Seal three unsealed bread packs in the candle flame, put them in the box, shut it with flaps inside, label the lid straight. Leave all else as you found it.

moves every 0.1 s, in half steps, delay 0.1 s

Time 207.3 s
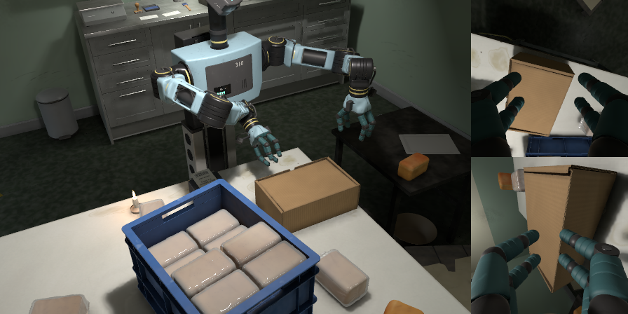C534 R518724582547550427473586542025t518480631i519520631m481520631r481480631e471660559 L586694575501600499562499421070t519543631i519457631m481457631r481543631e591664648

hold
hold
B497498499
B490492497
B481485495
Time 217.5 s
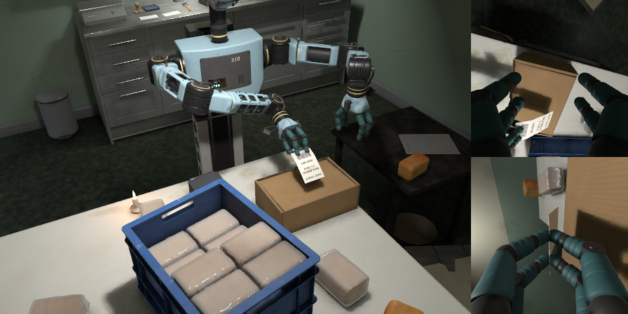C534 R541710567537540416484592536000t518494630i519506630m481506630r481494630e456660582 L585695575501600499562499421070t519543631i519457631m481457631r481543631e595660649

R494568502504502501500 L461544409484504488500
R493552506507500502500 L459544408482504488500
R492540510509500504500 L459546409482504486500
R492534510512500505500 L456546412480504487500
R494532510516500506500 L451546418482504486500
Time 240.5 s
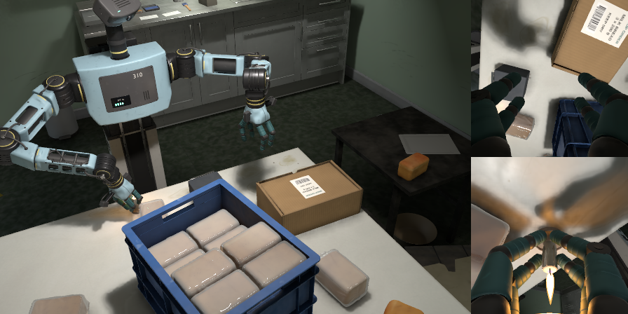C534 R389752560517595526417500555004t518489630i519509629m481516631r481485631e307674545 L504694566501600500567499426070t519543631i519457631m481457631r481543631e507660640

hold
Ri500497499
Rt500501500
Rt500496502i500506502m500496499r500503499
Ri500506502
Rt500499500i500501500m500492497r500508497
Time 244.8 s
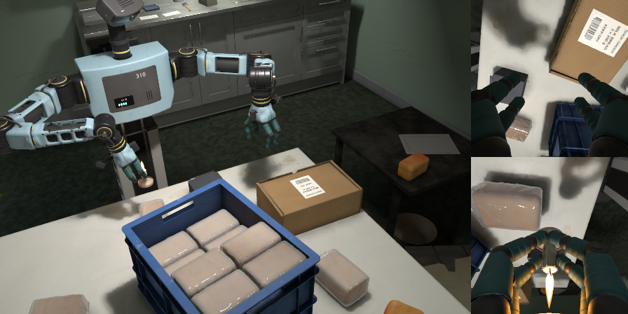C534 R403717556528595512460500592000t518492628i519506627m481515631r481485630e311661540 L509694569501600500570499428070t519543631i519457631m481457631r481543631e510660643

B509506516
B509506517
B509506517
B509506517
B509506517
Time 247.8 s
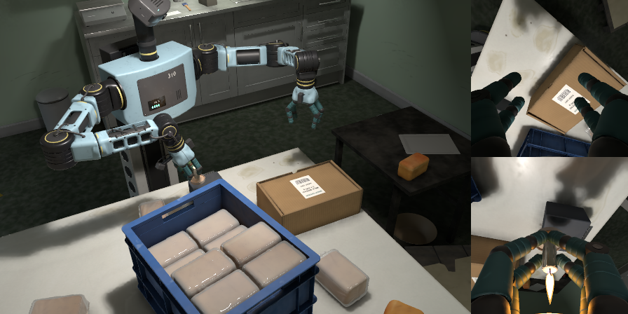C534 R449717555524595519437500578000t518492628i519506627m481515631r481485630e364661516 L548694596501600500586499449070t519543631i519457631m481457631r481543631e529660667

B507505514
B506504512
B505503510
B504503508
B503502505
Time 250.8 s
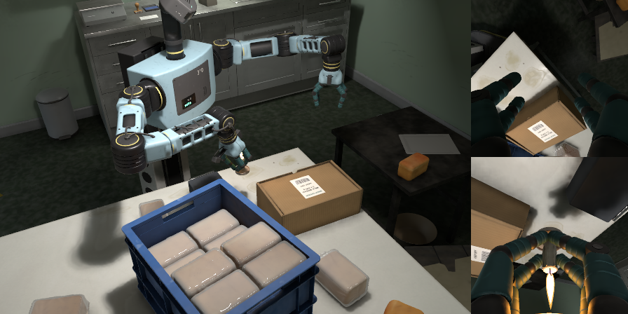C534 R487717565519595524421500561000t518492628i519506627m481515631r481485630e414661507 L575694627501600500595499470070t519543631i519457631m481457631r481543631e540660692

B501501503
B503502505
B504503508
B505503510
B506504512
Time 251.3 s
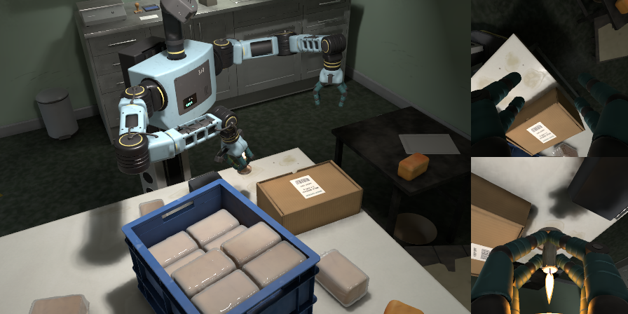C534 R489717565519595524420500560000t518492628i519506627m481515631r481485630e418661507 L576694629501600500596499472070t519543631i519457631m481457631r481543631e540660694

B507505513
B508506515
B508506516
B509506517
B509506517
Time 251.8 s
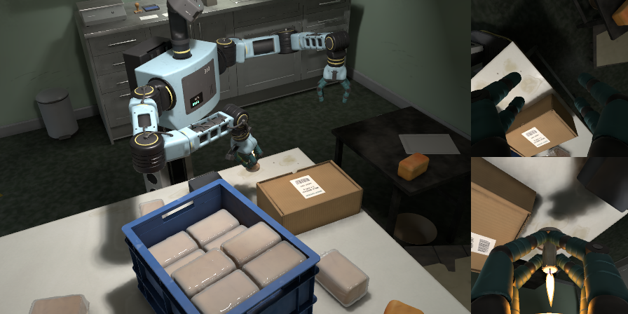C534 R498717569517595525417500556000t518492628i519506627m481515631r481485630e428661507 L581694637501600500597499476070t519543631i519457631m481457631r481543631e541660700

B509506517
B509506516
B509506516
B508505515
B507505514
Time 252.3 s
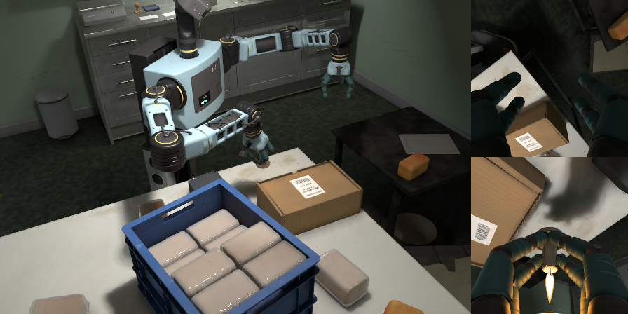C534 R506717573516595526414500552000t518492628i519506627m481515631r481485630e442661508 L585694645501600500598499482070t519543631i519457631m481457631r481543631e543660706

B506504512
B506504511
B505503509
B504503507
B502502504
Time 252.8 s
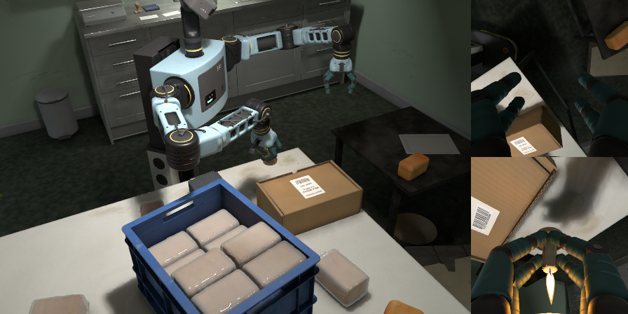C534 R513717577515595527412500547000t518492628i519506627m481515631r481485630e451661508 L589694653501600500599499487070t519543631i519457631m481457631r481543631e544660711

hold
B501500502
B502501504
B504503508
B506504511
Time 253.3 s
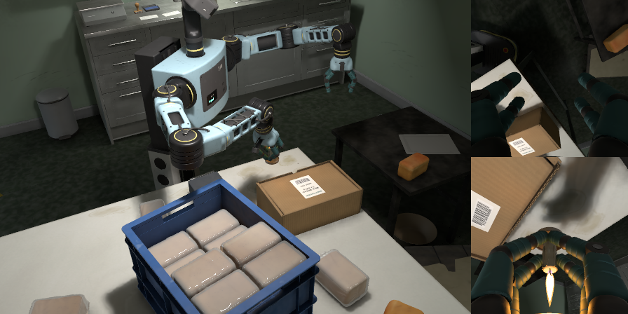C534 R515717578514595527411500546000t518492628i519506627m481515631r481485630e454661509 L589694655501600500599499488070t519543631i519457631m481457631r481543631e544660713

B507505513
B508505515
B508506516
B508506516
B508505515
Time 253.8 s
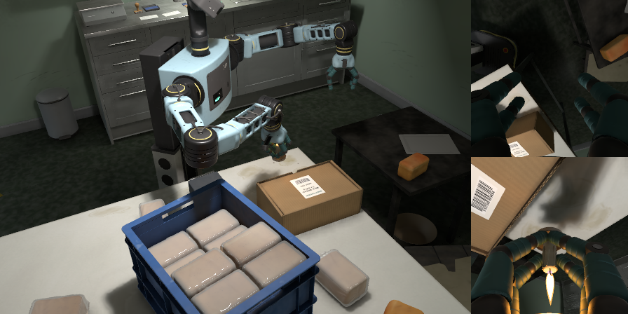C534 R522717582513595528409500542000t518492628i519506627m481515631r481485630e464661510 L593694663501600500600499493070t519543631i519457631m481457631r481543631e544660718

B508504514
B506504511
B504504508
B503502505
hold
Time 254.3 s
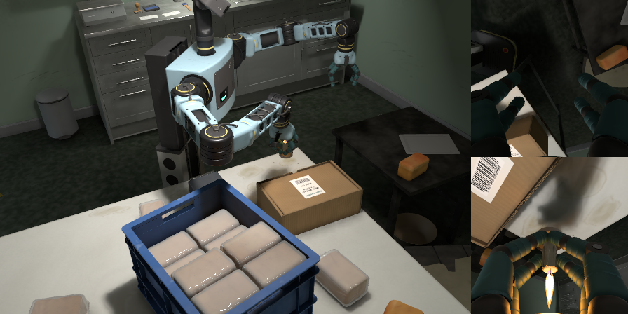C534 R529717587512595528407500538000t518492628i519506627m481515631r481485630e474661512 L596694670500600500600500497070t519543631i519457631m481457631r481543631e544660724

hold
hold
hold
hold
R522498467500512500500
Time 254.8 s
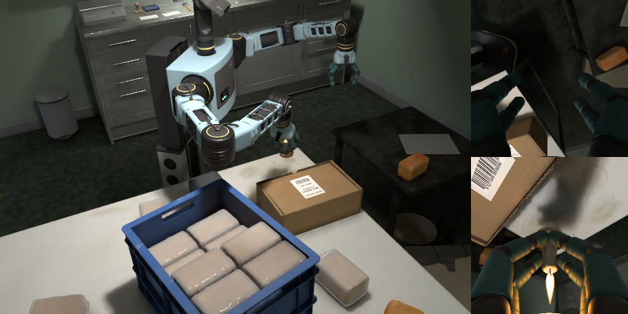C534 R529717587512595528407500538000t518492628i519506627m481515631r481485630e475661512 L596694671501600500600499497070t519543631i519457631m481457631r481543631e545660724

R546498432500524500500
R567498401500536500500
R574498389500540500500
R577498386499542498500
R577498386499542498500
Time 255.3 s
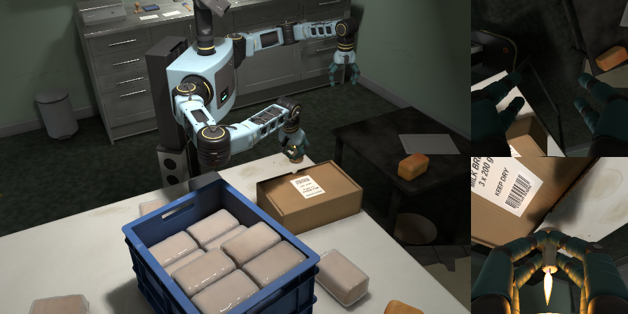C534 R538717575515595527414499551000t518492628i519506627m481515631r481485630e471661511 L596694671501600500600499497070t519543631i519457631m481457631r481543631e545660724

R577498386499542498500e504494501
R575498387498542499500
R577498386498542499500
R577498386498542499500
R577498386499542498500
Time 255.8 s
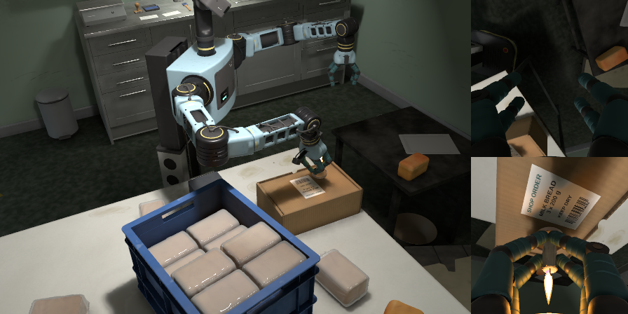C534 R554717553522595521432499573000t518492628i519506627m481515631r481485630e471661511 L596694671501600500600499497070t519543631i519457631m481457631r481543631e545660724

R577498386499542498500
R578498388499542498500
R574500391498540499500
R564516406498536499500e555502527
R549536427498528499500
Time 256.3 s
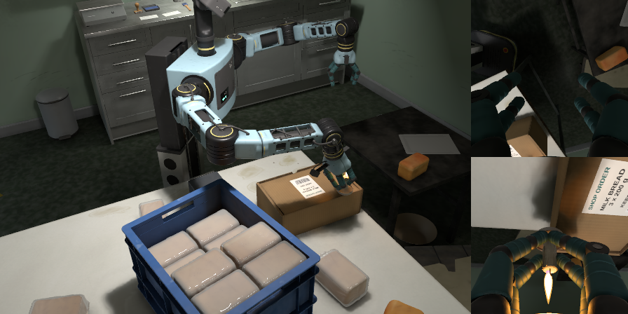C534 R570716530527595515454499589000t518492628i519506627m481515631r481485630e479662514 L596694671501600500600499497070t519543631i519457631m481457631r481543631e544660724

R529562455498518499500
R515584477
R504598493
R499604498
R498606501
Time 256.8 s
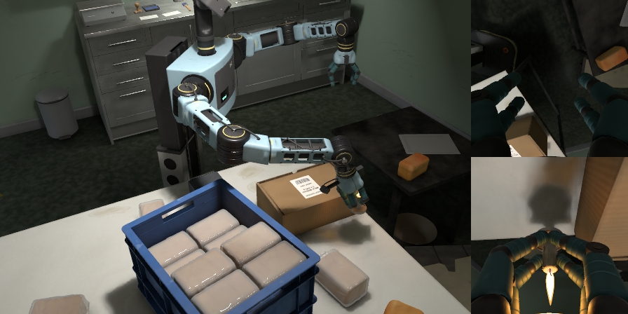C534 R577728521528595511466499594000t518492628i519506627m481515631r481485630e485666518 L596694671501600500600499497070t519543631i519457631m481457631r481543631e544660724

R496602501
R497584503
R497564503
R497546503
R496536501r500511496
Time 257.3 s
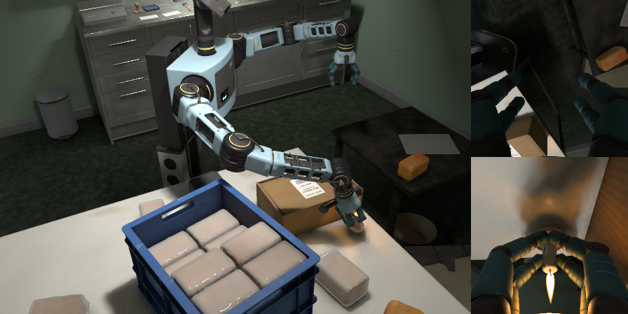C534 R577747521529595511466500594000t518492628i519506627m481515631r481485630e487674521 L596694671501600500600499497070t519543631i519457631m481457631r481543631e544660724

R496524501t500496501i500504501m500494497r500506498
Rt500487502i500514503m500504500r500495500e508500506
Rt500482503i500521504m500512501r500488501
Rt500485502i500519503m500513501r500487501
Rm500510500
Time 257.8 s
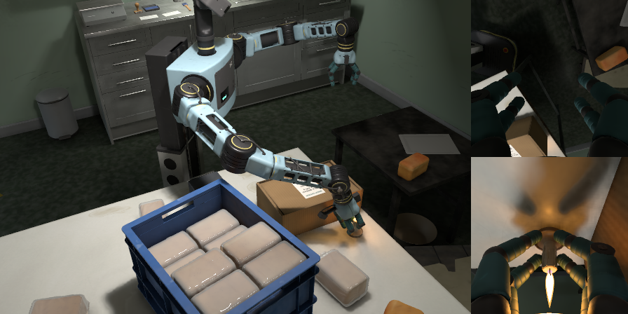C534 R577752521529595511466500594020t518480630i519516630m481519631r481481631e488676522 L596694671501600500600499497070t519543631i519457631m481457631r481543631e544660724

Rm500504500r500495500
Ri500502500
hold
hold
R478478494
R458454489
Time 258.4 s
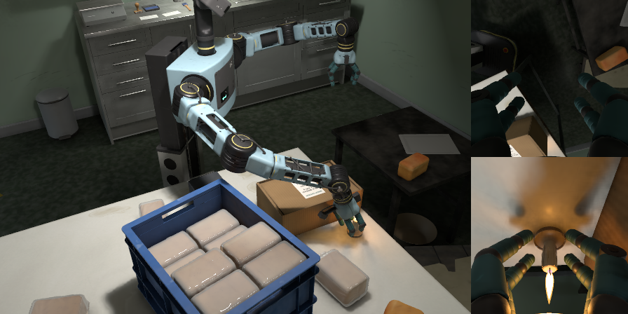C534 R577752521529595511466500594040t518472631i519528631m481528631r481472631e488675522 L596694671501600500600499497070t519543631i519457631m481457631r481543631e544660724

R445424481
R443404482
R446386483
R449376487t500494500i500506500m500506500r500495500
R445376494t500482500i500518500m500517500r500483500
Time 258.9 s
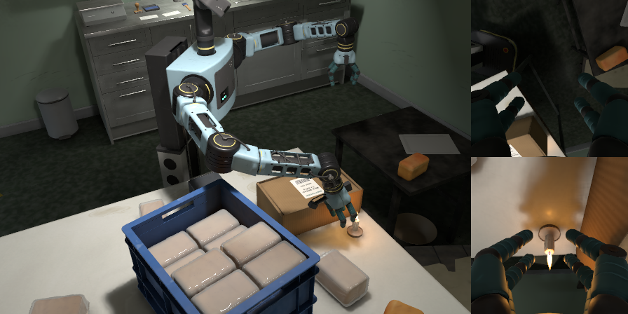C534 R567736518530595510466501594040t518472631i519528631m481528631r481471631e477669514 L596694671501600500600499497070t519543631i519457631m481457631r481543631e544660724

R437382504t500481500i500519500m500519500r500481500e439452475
R423394521e430458477
R412404534
R401412547
R398416552
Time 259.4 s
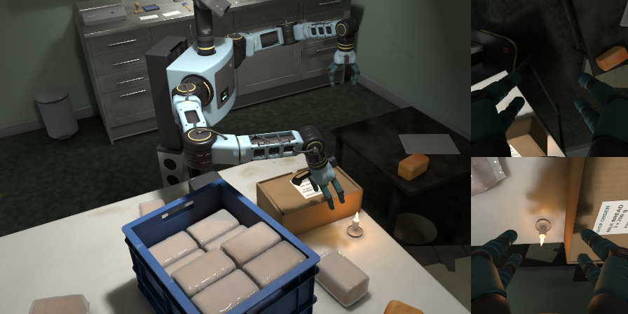C534 R554714520530595510466501594079t518452631i519547631m481547631r481453631e463661508 L596694671500600500600500497070t519543631i519457631m481457631r481543631e544660724

R395418555
R400424552
R425444539501500502500
R456468522
hold
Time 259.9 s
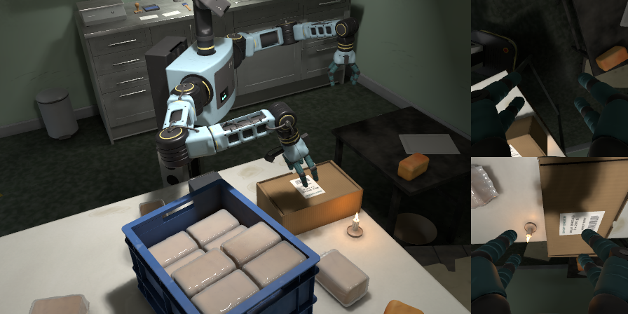C534 R536700529530595510466501594080t518452631i519548631m481548631r481452631e446658507 L596694671501600500600499497070t519543631i519457631m481457631r481543631e545660724

hold
hold
hold
hold
hold
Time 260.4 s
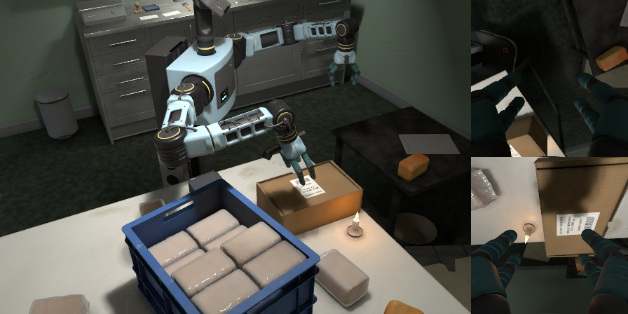C534 R535699530529595510466500594080t518452631i519548631m481548631r481452631e445657507 L596694671501600500600499497070t519543631i519457631m481457631r481543631e545660724

hold
hold
hold
hold
hold
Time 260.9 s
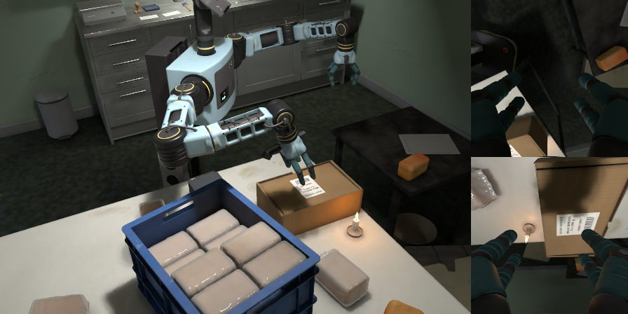C534 R535699530529595510466500594080t518452631i519548631m481548631r481452631e445657507 L596694671501600500600499497070t519543631i519457631m481457631r481543631e545660724

hold
hold
hold
hold
hold
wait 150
done
